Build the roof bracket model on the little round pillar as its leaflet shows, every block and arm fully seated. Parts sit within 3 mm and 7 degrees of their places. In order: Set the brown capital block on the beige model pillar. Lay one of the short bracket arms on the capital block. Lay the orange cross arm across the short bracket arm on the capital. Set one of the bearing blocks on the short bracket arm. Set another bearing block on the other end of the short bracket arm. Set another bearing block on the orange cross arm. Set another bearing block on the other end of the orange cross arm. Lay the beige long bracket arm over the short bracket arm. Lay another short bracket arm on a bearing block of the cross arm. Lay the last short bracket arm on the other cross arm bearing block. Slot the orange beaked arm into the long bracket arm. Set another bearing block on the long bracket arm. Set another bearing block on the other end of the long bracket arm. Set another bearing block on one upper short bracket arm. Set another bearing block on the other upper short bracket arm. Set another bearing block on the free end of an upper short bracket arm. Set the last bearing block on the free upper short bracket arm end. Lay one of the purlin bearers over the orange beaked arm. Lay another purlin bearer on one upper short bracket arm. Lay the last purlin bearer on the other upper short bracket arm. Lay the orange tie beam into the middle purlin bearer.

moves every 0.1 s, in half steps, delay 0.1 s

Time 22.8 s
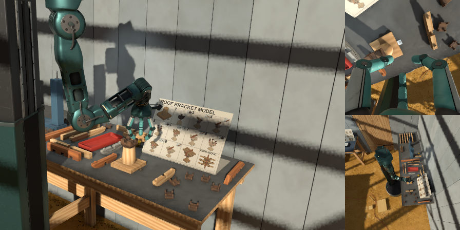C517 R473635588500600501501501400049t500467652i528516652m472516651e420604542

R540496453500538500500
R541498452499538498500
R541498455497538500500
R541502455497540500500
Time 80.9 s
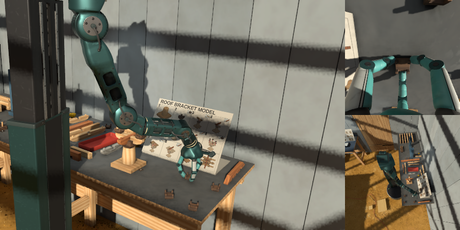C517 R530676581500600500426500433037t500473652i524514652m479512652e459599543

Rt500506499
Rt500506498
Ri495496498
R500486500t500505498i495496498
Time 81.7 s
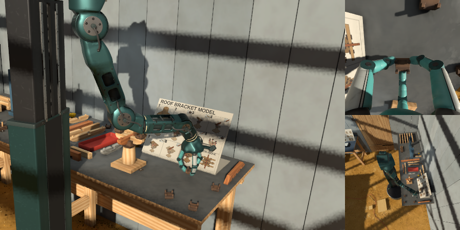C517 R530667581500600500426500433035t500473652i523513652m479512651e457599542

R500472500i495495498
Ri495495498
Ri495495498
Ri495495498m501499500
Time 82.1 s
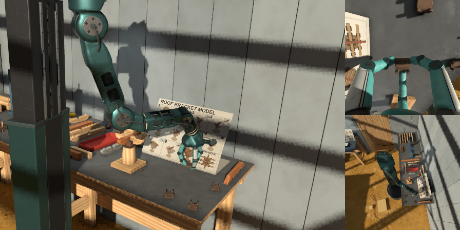C517 R530662581500600500426500433035t500473652i523513652m479512651e456600542

R498480501500492500500i495495498m501499500
R494444505500478500500i495494498m501499500
R483418511500468500500i495494498m501499500
R468410518500462500500i495494498
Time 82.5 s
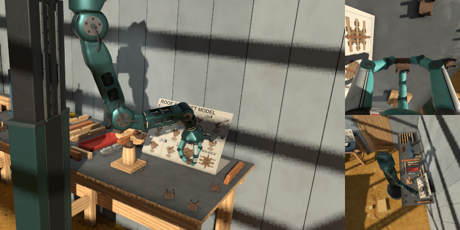C517 R529655581500600500433500426035t500473652i523513652m479512652e457600542

R453414524498460501500i495494498
R444420532498458501500i495494498m501499499
R433432538498458501500i495494498m501499499
R427440543501458502500i495494498m501499500
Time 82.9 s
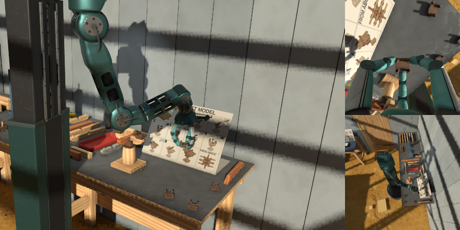C517 R519638587501600500456500410035t500473652i523513652m479512651e455600542

R421448545500458503500i495494498m500499500
R419456546500460503500i495494498m500499500
R416462549500458503500i495494498m501499500
R416466549500458503500i495494497
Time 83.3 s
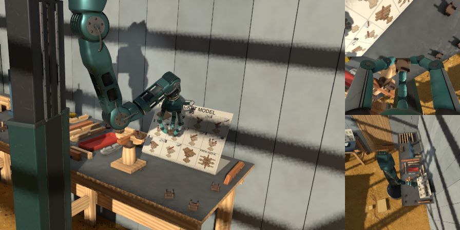C517 R503627596501600500483500401035t500473652i523513652m479512652e453600545

R413470548500460500500i495494497
R412474550500460500500i496494497m500499499
R410480551500460503500i496494498m500499499
R413486551500460503500i496494498m500499499
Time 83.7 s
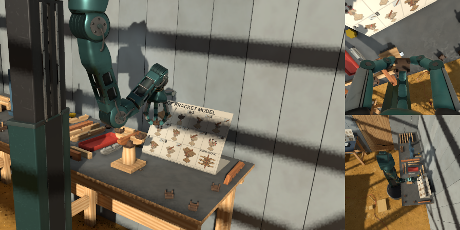C517 R486622606501600499512499401035t500473652i523513652m479512652e449600548

R416504549501460502500i496494498m500499500
R421526545501458502500i496495499m499499501
R439550533500466503500i496495498m500499500
R468564518501478502500i495495498m504498498
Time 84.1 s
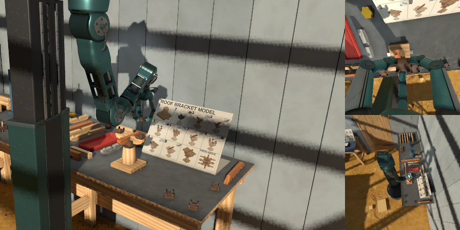C517 R469624616501600499540499408036t500474652i524514652m479512652e446600552

R491558505501488502500t500506498i494494498
R502532499i495494498m502499499
Rt500505498i495494498
R500500500i495494497
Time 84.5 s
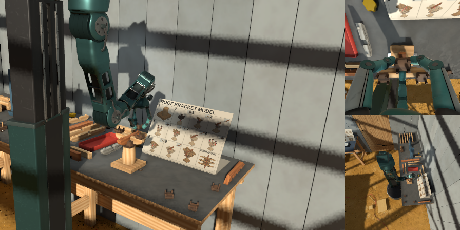C517 R467633617500600500547500412035t500474652i523514652m480512651e443601550

Ri495494497
R497502500i495494498m501499500
R497506500i496494498
R497510500500502500500i496494498
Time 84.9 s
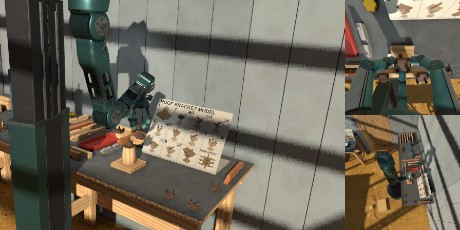C517 R466633617500600500547500412035t500473652i523514652m480512651e443601550

R498508501i495494498
R498506501i495494498
R500506500i495494498
R500506500i495494498
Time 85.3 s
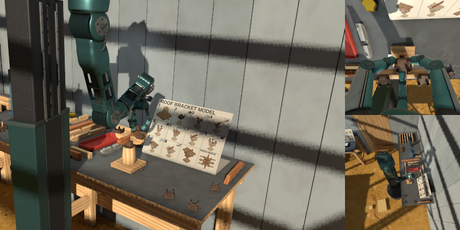C517 R466635617500600500546500411035t500474652i523513652m480512651e443601549

R500506500i496494498
R500506500i496494498
Ri496494498
R502504499i496494498
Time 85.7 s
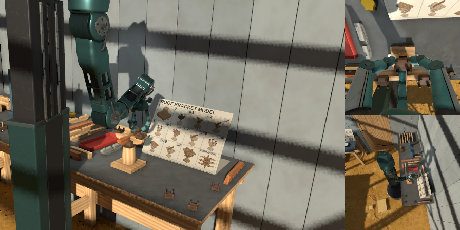C517 R466636617500600500546500411034t500474652i523513652m480512651e442602549

R500504500i496494498
R500504500i496494498
Ri496494498
Ri496494498
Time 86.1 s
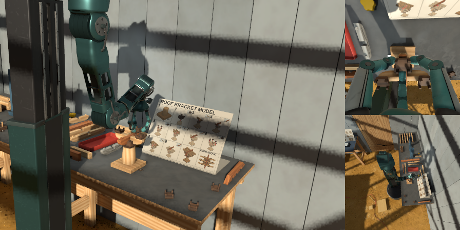C517 R466637617500600500546500411035t500473652i523513652m480512651e442602548

Ri496494498
Ri496494498m501499500
Rt500503499i498497499m500499500
Rt500499500i499500500
Ri501500500m499500500
Rt500498500i501501500m498501500
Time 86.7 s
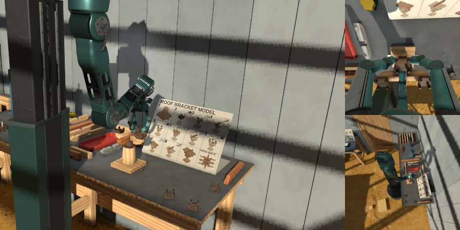C517 R466637617500600500546500411036t500473652i524514652m479512652e442602548

Rt500498500i502501500m497502500
Rt500497500i502501500m497502500
Rt500494500i506503500m492504500
Rm493504501
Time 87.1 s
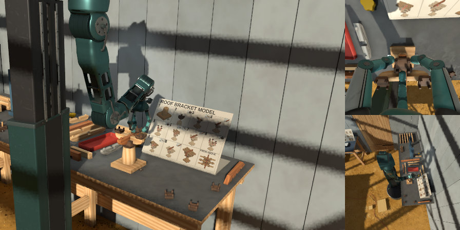C517 R466637617500600500546500411041t500470652i526515653m477513652e442602548

Rm494503501
hold
R500488500t500499500
R500468500
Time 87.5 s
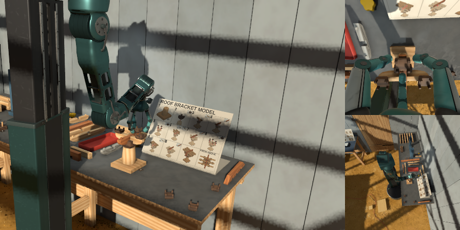C517 R466637617500600500546500411053t500465652i531518653m470517652e442602548

R500450500
R500444500
R500456500
R500478500
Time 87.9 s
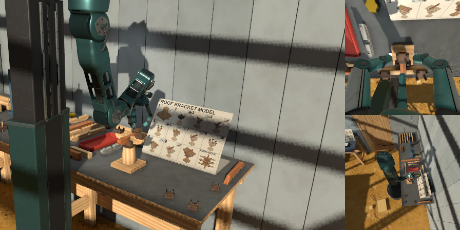C517 R466629617500600500546500411054t500464652i531518653m470517653e444601551

hold
hold
R540504489500512500500
R581508479500522500500
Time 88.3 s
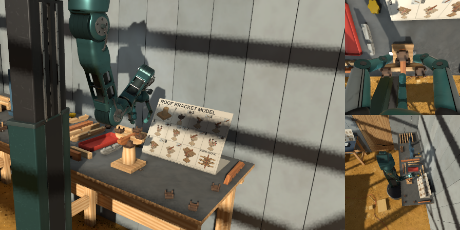C517 R466626617500600500546500411054t500464652i531518653m470517653e444600552

R606510470500528500500
R611510460500528500500
R610510452500530500500
R605510445502528499500
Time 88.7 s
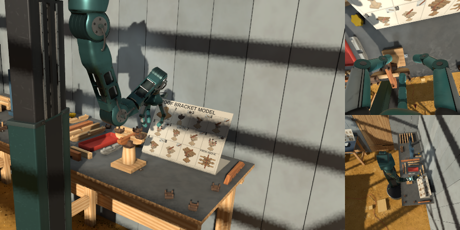C517 R485628611499600500530500405054t500464652i531518653m470517653e450600551

R600508439500528497500
R597510433499528498500
R595510427499528498500
R592510422499528498500
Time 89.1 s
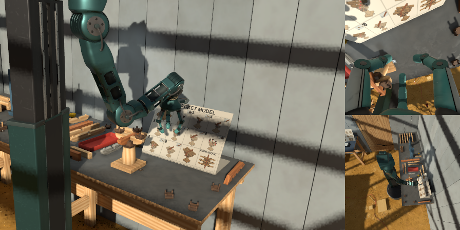C517 R506630599499600500510500401054t500464652i531518653m470517653e457598548

R584510416499528498500
R579510412499528498500
R574510406499526498500
R568514403500526500500
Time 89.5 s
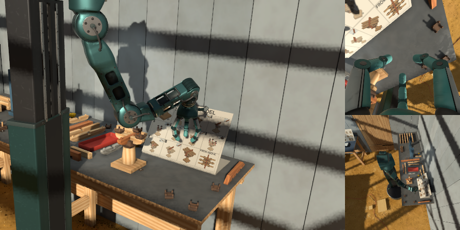C517 R523632582500600500490500400054t500464652i531518653m470517653e464597543

R561522400500526500500
R554530401499526498500
R547542402499526498500
R541554404499524498500
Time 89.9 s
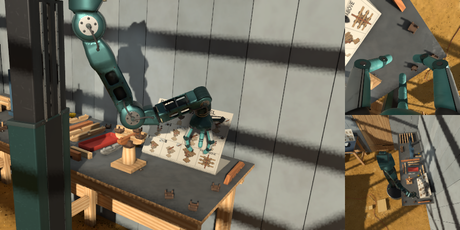C517 R536636562499600501472500404054t500464652i531518653m470517653e469596536

R533570416499522498500
R522582431499518498500
R514586456499514498500
R507576477499508498500
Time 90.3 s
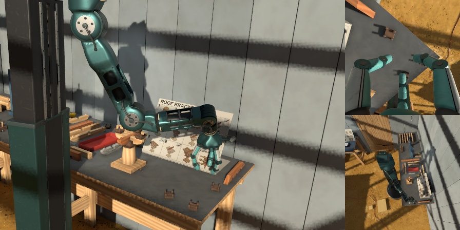C517 R543650544499600501457500410054t500464652i531518653m470517653e470595530

R501546492499504498500
R500516497
hold
hold
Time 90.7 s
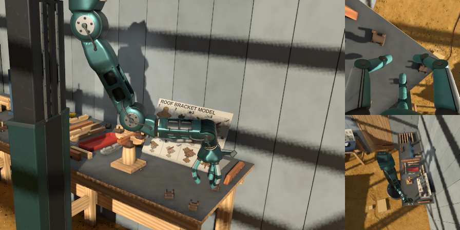C517 R544660541500600500454500411054t500464652i531518653m470517653e470595529

B501500501
B508500511
B519500528
R502502503 B530501545
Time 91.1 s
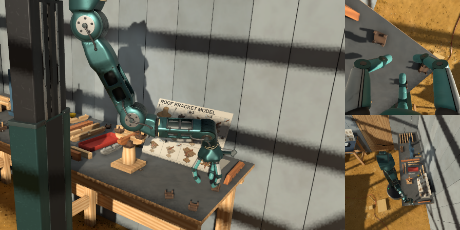C517 R545660543500600500455500411054t500464652i531518653m470517653e471595529

B534502551
B530501544
B518501526
R494496499
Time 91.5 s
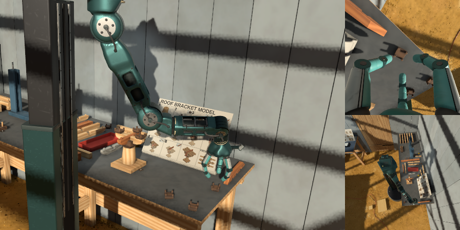C517 R557661558499600500467500406054t500464652i531518653m470517653e483595535

R489492496
hold
hold
hold
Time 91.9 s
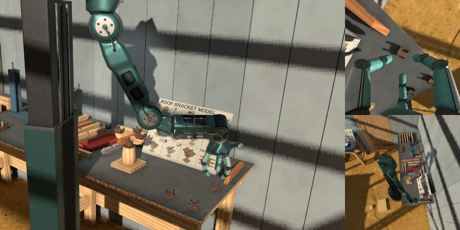C517 R555660559500600500468500405054t500464652i531518653m470517653e485595535

hold
hold
hold
R497498500
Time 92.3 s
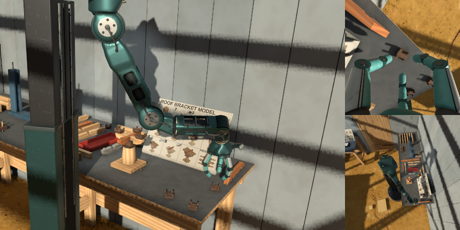C517 R556660559500600500468500405054t500464652i531518653m470517653e485595535

hold
R503504500
R503518498
R502526496500502500500
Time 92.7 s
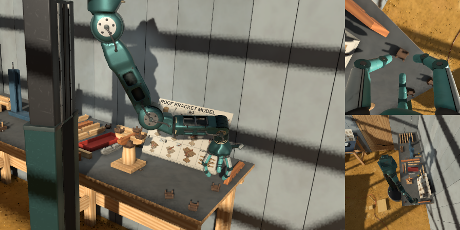C517 R556661559500600500468500405054t500464652i531518653m470517653e485595535

R499520496
hold
hold
hold
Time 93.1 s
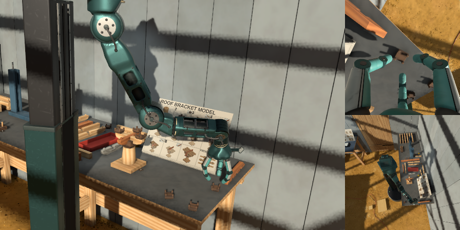C517 R556664558500600500467500406054t500464652i531518653m470517653e486595535

R500516503
R500534503
R500544503500498500500
R501542502
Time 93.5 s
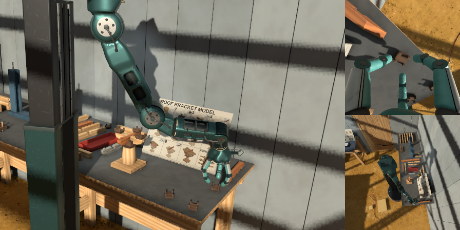C517 R556668559500600500467500406054t500464652i531518653m470517653e487594535

R503536500
R500530500
R500516500
R500506500
